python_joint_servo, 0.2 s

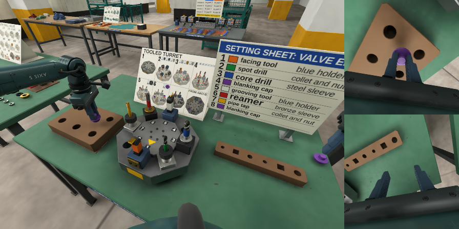R joints 114 83 -101 119 99 -100 70, 351 -372 212, 0 0 -100, -54 -84 0, 54. L joints 97 51 -107 72 -83 80 -65, 547 376 109, 1 1 -100, -100 -8 -1, 19. Torso joints 388. Base. Head 6 40. Camera 114 8 506, 76 7 -64, 10 -100 0
right.servo_j([1.994, 1.447, -1.756, 2.085, 1.730, -1.749, 1.217])
right.gripper.move(0.054)
left.servo_j([1.693, 0.885, -1.864, 1.253, -1.441, 1.404, -1.141])
left.gripper.move(0.019)
torso.move(0.388)
base.move(0.000, 0.000, 0.000)
head.move(0.098, 0.701)

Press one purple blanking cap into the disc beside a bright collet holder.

left.servo_j([1.733, 0.922, -1.857, 1.477, -1.461, 1.425, -0.954])
left.gripper.move(0.000)
head.move(0.095, 0.701)
